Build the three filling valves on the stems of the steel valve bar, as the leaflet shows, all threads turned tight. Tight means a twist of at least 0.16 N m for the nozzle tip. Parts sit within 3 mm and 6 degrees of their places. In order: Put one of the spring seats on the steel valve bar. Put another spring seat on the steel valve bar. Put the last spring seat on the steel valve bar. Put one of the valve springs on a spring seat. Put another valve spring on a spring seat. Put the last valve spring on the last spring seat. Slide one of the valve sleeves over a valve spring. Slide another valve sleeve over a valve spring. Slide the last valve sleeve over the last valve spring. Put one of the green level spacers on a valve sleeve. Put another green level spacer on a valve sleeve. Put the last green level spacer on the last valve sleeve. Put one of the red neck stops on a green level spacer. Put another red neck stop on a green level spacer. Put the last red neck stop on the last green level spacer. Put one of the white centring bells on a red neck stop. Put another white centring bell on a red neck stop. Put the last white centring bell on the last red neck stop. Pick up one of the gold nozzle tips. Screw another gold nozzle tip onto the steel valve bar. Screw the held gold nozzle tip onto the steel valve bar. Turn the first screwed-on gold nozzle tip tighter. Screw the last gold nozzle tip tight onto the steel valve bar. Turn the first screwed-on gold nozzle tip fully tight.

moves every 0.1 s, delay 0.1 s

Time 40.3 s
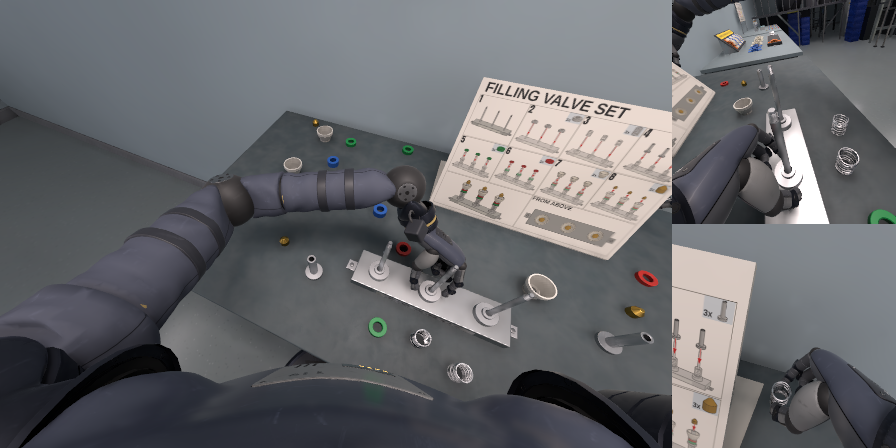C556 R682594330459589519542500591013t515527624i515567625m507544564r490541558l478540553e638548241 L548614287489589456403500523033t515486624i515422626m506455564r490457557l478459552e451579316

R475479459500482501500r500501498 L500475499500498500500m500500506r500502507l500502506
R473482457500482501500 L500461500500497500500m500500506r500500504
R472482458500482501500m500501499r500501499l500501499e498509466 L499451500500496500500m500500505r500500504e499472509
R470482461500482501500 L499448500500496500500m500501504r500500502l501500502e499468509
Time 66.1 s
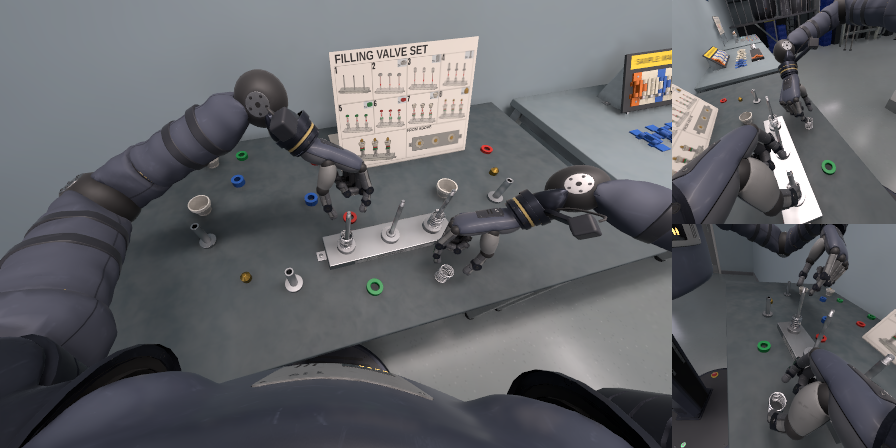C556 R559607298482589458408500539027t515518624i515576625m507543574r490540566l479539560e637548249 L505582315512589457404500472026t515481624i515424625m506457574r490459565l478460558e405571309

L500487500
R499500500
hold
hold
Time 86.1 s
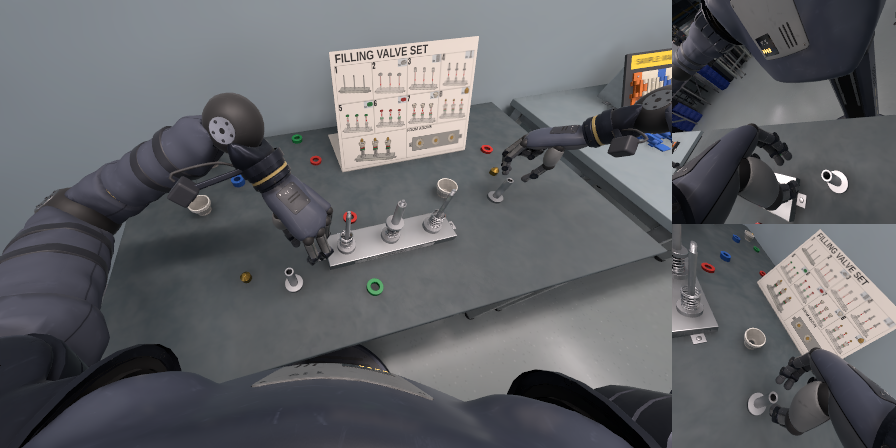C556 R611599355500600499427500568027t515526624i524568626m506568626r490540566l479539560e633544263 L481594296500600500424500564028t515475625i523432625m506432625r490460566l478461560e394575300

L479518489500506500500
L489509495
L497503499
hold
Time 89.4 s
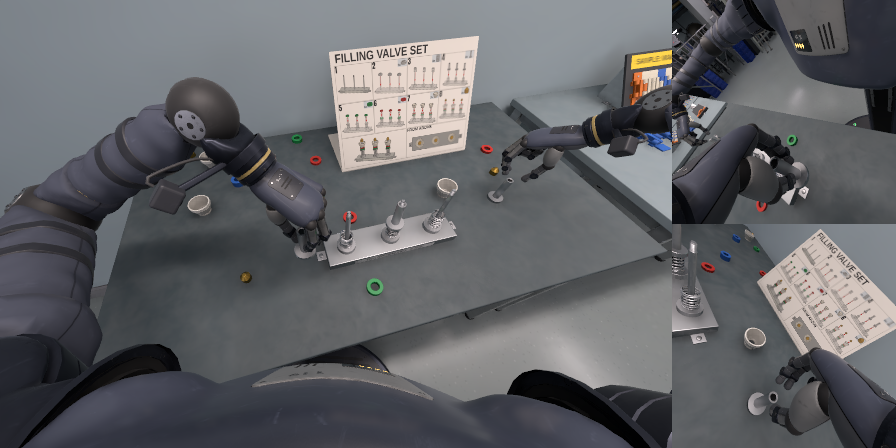C556 R611599355500600499427501568027t515526624i524568626m506568626r490540566l479539560e633544263 L486580300500600500405500530009t515465624i524440625m506440625r491459557l479460552e395566304

L522475515500484500500
L524482517500484500500r500499499l500499499
L526489518500484500500
L526496518501484500500
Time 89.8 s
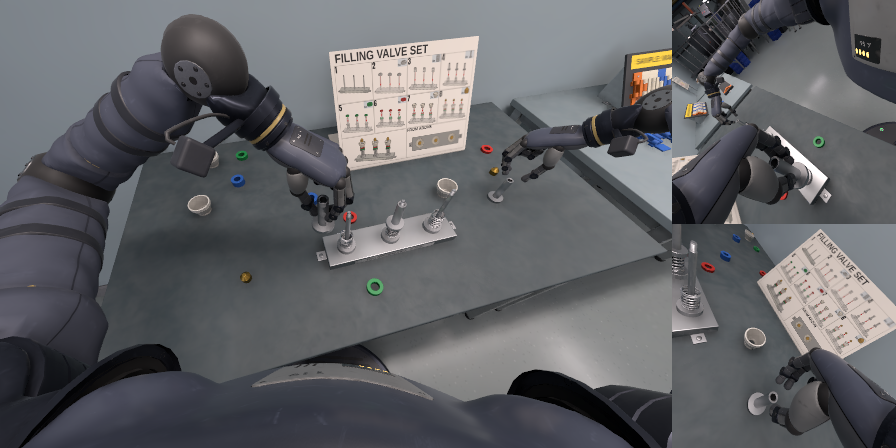C556 R611599355500600499427501568027t515526624i524568626m506568626r490540566l479539560e633544263 L496571307499600499400499505009t515465624i524440625m506440625r490458556l478459551e404559312

L522501516501487500500
L516503512500491499500
L509502506
L502501501501499500500
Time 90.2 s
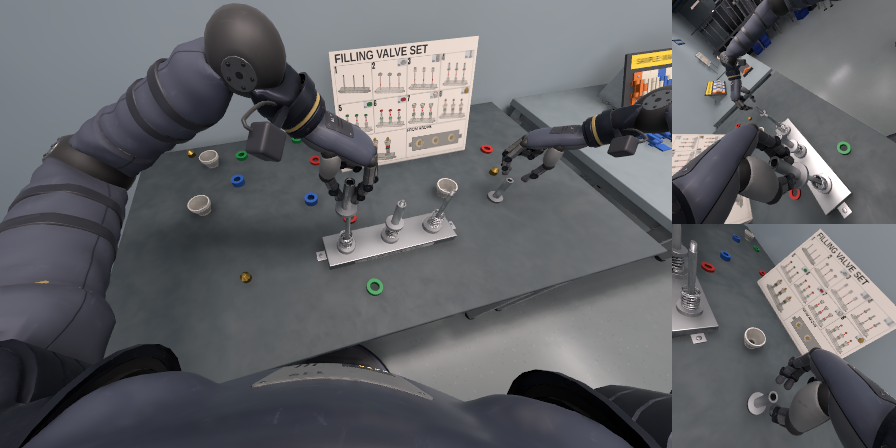C556 R611599355500600499427501568027t515526624i524568626m506568626r490540566l479539560e633544263 L505571313500600499401500488009t515465624i524440625m506440625r490458556l478458551e410558315

hold
hold
L500499500
hold
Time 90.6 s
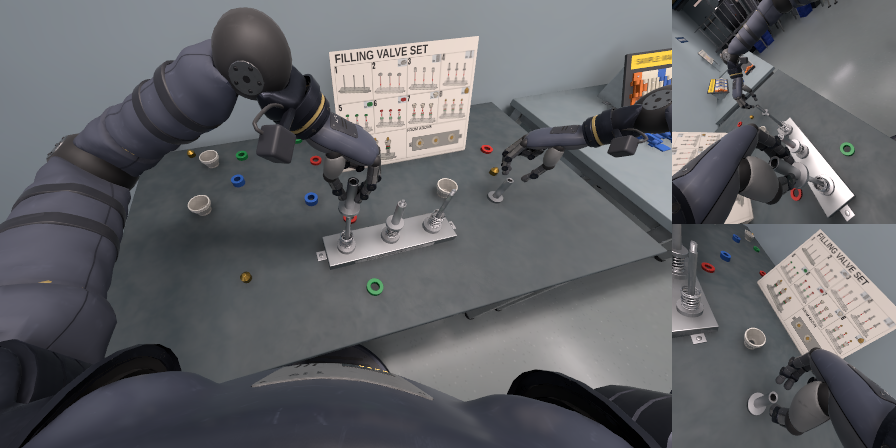C556 R611599355500600499427501568027t515526624i524568626m506568626r490540566l479539560e633544263 L505571314499600500401499488009t515465624i524440625m506440625r490458556l478458551e410558315

R500504500 L500503500500500499500
R500512500501500500500 L500509499
R499520500 L500516499
R499525500 L500519500
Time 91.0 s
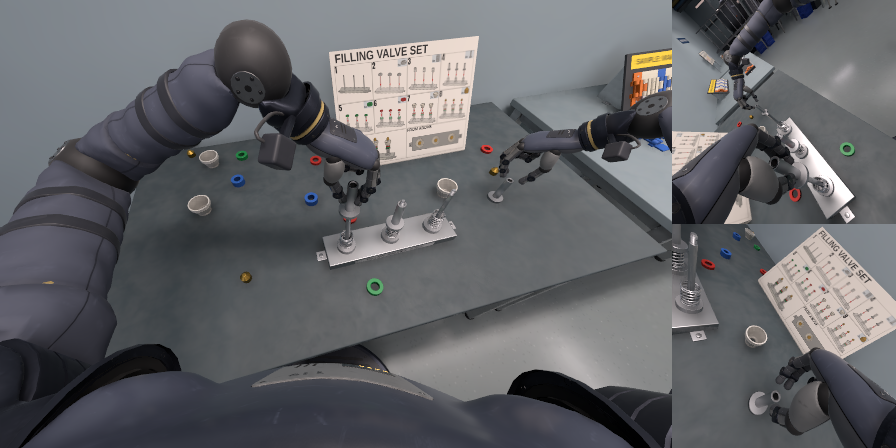C556 R611604355500600500427500568027t515526624i524568626m506568626r490540566l479539560e633546263 L505575314500600500401500488009t515465624i524440625m506440625r490458556l478458551e409561314

R500525500t500503499i500497499m500498499e499505502 L500526500
R500522500t500507499i499495499m500496499r500500498l500500498e499503503 L500534500
R499514500t500504500i500495500m500495500r501500500l499500500 L500536499
R500506500t500502501r500500501l500500501 L500531499
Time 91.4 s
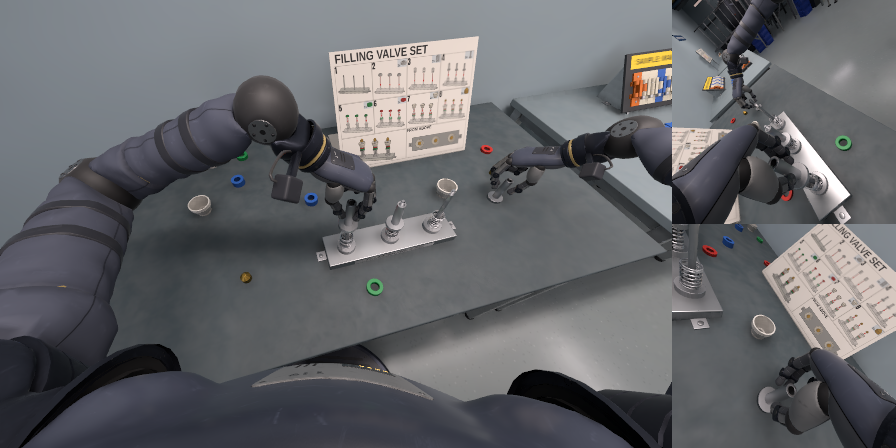C556 R611613355500600500427500568019t515531623i523564625m506565625r490540565l479539559e633548264 L505589314500600500401500488009t515465624i524441625m506441625r490458556l478458551e407569311

Rt500501501i500496500m500496500r500500501l500500501 L501521499t500494498i500502499m500502499
Rt500503500i500495500m500495500 L501509499t500499500i500499500m500499500
Rt500504500i500495500m500495500 L500502499t500501500i500498500m500498500
Rt500505500i500496500m500496500 Lt500502500i500496500m500497500
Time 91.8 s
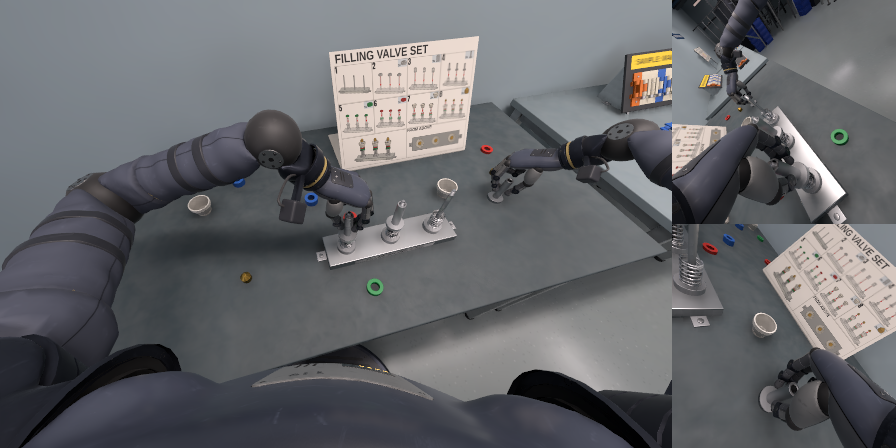C556 R611614355500600500427500568013t515531624i524560626m506560625r490540566l478539560e633548264 L505595313500600500401500488012t515467624i524440625m506440625r490458556l478458551e406572309

Rt500503499i500499499m500499499 Lt500503499i500496500m500496500
Rt501508497i499497498m500497498r500500498l501500498 Lt500506499i500493500m500493500r500501502l500501501
Rt501512495i499495497m500495497r500500497 Lt500506500r500503503l501503503
Rt501512496i499494498r500500497l501501497 Lr500502506l501502505
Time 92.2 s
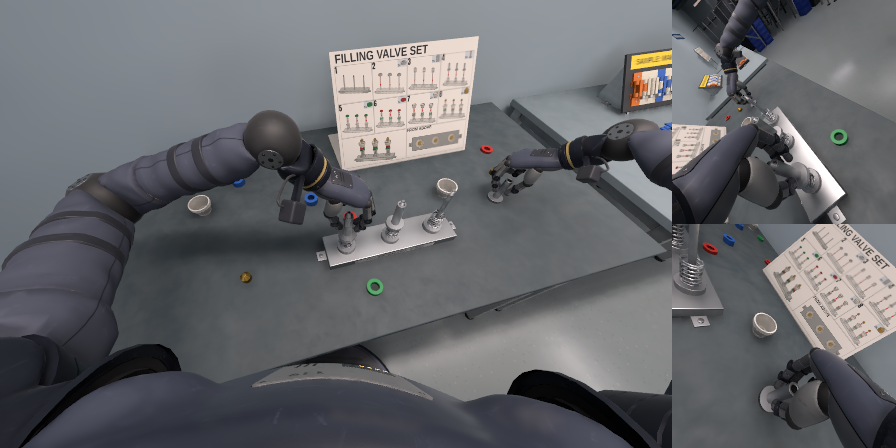C556 R611614355500600500427500568011t515533624i524559625m506559625r490540565l479539559e632548264 L505595313500600500401500488022t515471624i524434625m506434625r490458557l478459551e406572309

Rr500500497
Rr500500497l501500497 Lr500500503l500500502
Rr500500497l500500498 Lr500500502l500500502
Rm499495498r500500497l500500498 Lr500500502
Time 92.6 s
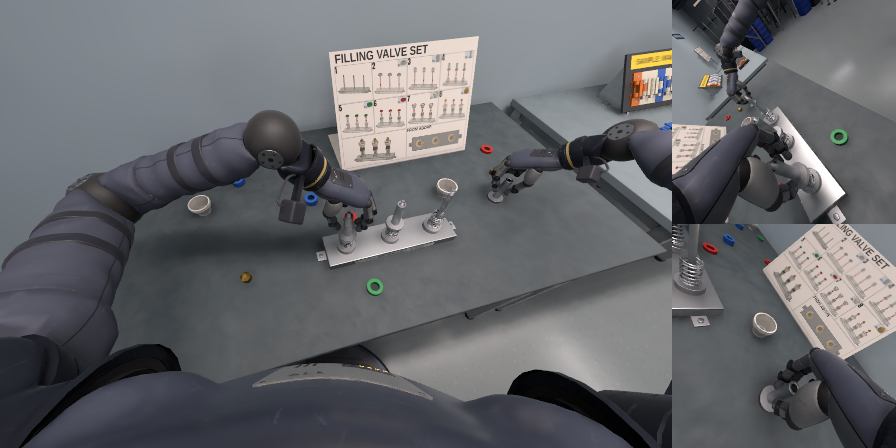C556 R611614355500600500427500568009t515534623i524558625m507559625r490540561l479540555e632548264 L505595313500600500401500488027t515474624i524432625m506432625r490460562l479461556e406572309

Ri498494498r500501497l500500498 Lr500500502l500500502
Lr500500502l500500502
Rr500501498l500501498 L500495500r500500502
L500486500
